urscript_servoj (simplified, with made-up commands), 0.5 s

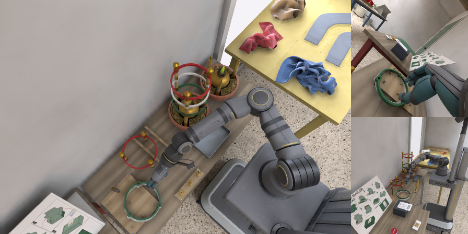R joints 36 87 79 109 -66 27 -30, 409 316 122, 1 30 -95, 6 95 30, 26, tips 13 20 105, 20 59 106, 6 58 105. Torso joints 543. Base. Camera 255 350 1106, 27 -28 -92, -75 -66 -2
servoj([0.6217, 1.5213, 1.3760, 1.9032, -1.1596, 0.4680, -0.5149])
rq_move(172)
set_thumb([0.013, 0.020, 0.105])
set_index([0.020, 0.059, 0.106])
set_middle([0.006, 0.058, 0.105])
set_torso([0.543])
set_base([0.000, 0.000, 0.0000])

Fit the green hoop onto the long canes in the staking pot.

servoj([0.5367, 1.6905, 1.3207, 1.7601, -1.1928, 0.4723, -0.6616])
set_thumb([0.012, 0.020, 0.105])
set_base([0.000, 0.000, -0.0004])
